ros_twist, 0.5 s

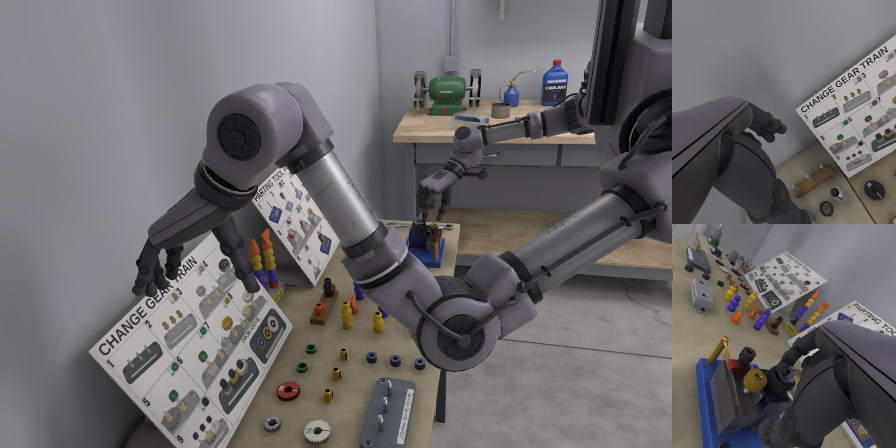R 418 -449 101, 21 26 -94, 60 73 34, 35, tips 15 12 124, 24 81 126, 5 44 74, -11 40 66, -27 38 59. L 592 424 436, 0 0 -100, -100 0 0, 96, tips 15 12 123, 26 -105 124, 5 -106 125, -16 -106 122, -40 -102 103. Base. Camera 272 868 759, 28 -85 -45, -96 -28 -8

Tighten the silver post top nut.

right_twist: {linear: {x: 0.001, y: 0.008, z: 0.037}, angular: {x: 0.03, y: 0.23, z: -0.18}}
right_gripper: {position: 0.016}
right_thumb: {thumb_x: 0.000, thumb_y: 0.027, thumb_z: 0.000}
right_index: {index_x: -0.003, index_y: -0.051, index_z: 0.001}
right_middle: {middle_x: 0.000, middle_y: 0.000, middle_z: 0.000}
right_ring: {ring_x: 0.000, ring_y: 0.000, ring_z: 0.000}
right_little: {little_x: 0.000, little_y: 0.000, little_z: 0.000}
left_twist: {linear: {x: 0.000, y: 0.000, z: 0.000}, angular: {x: 0.00, y: 0.00, z: 0.00}}
left_gripper: {position: 0.096}
left_thumb: {thumb_x: 0.000, thumb_y: 0.000, thumb_z: 0.000}
left_index: {index_x: 0.000, index_y: 0.000, index_z: 0.000}
left_middle: {middle_x: 0.000, middle_y: 0.000, middle_z: 0.000}
left_ring: {ring_x: 0.000, ring_y: 0.000, ring_z: 0.000}
left_little: {little_x: 0.000, little_y: 0.000, little_z: 0.000}
cmd_vel: {linear: {x: 0.000, y: 0.000}, angular: {z: 0.000}}
